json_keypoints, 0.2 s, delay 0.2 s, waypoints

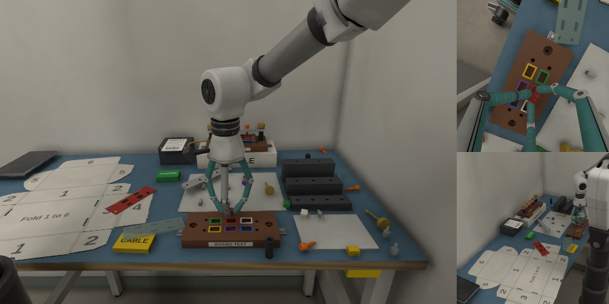R 280 -370 56, 2 1 -100, 100 0 2, 13, tips 0 -8 196, 15 4 198, -15 4 198. Base. Camera -220 -435 435, 91 11 -41, 10 -99 -4
{"arm": {"points": [277.8, -370.8, 175.6, 263.5, -369.6, 55.3, 296.7, -369.7, 56.0], "thumb": [0.0, -8.1, 196.2], "index": [15.2, 4.0, 198.4], "middle": [-14.8, 3.9, 198.3]}, "base": [0.0, 0.0, 0.000]}

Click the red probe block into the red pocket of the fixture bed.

{"arm": {"points": [280.2, -374.9, 162.6, 272.5, -374.4, 42.4, 292.5, -372.9, 42.8], "thumb": [0.0, -6.9, 195.8], "index": [2.1, 1.0, 194.3], "middle": [-1.8, 1.1, 194.5]}}
